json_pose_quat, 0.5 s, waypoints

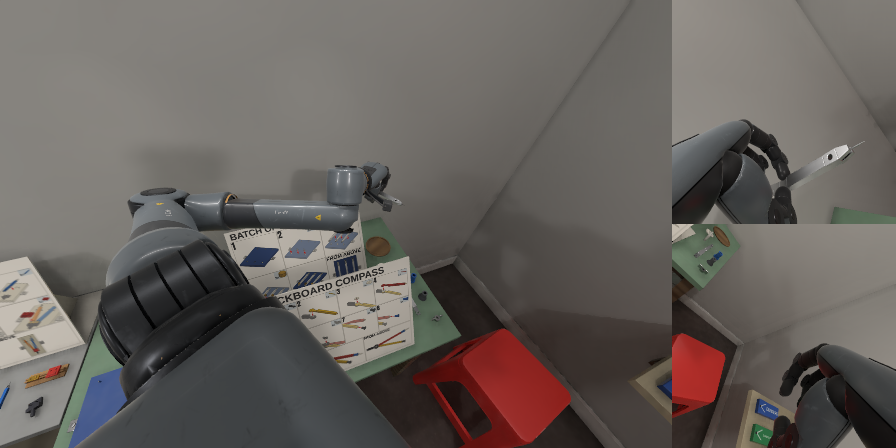R 431 -505 342, 35 -27 -90, 73 68 7, 11, tips 18 27 108, 26 65 109, 6 44 74, -13 40 66. L 547 329 351, 39 10 -92, -88 -25 -40, 0, tips 17 -33 108, 25 -55 109, 6 -45 63, -14 -43 56. Base. Head 45 47. Camera 106 56 759, 48 48 -73, 71 -71 0
{"right": {"position": [0.431, -0.505, 0.342], "rotation": [0.218, 0.394, 0.891, -0.055], "gripper": 0.011, "thumb": [0.018, 0.027, 0.108], "index": [0.026, 0.065, 0.109], "middle": [0.006, 0.044, 0.074], "ring": [-0.013, 0.040, 0.066]}, "left": {"position": [0.547, 0.329, 0.351], "rotation": [0.159, -0.781, 0.589, -0.130], "gripper": 0.000, "thumb": [0.017, -0.033, 0.108], "index": [0.025, -0.055, 0.109], "middle": [0.006, -0.045, 0.063], "ring": [-0.014, -0.043, 0.056]}, "base": [0.000, 0.000, 0.000], "head": [0.787, 0.822]}

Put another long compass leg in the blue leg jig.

{"right": {"position": [0.432, -0.504, 0.343], "rotation": [0.219, 0.394, 0.891, -0.056], "thumb": [0.018, 0.026, 0.108], "middle": [0.006, 0.044, 0.075]}, "left": {"position": [0.547, 0.330, 0.351], "rotation": [0.159, -0.781, 0.589, -0.131], "thumb": [0.019, -0.042, 0.104], "index": [0.024, -0.046, 0.103], "ring": [-0.013, -0.043, 0.056]}, "base": [0.000, 0.000, 0.272]}
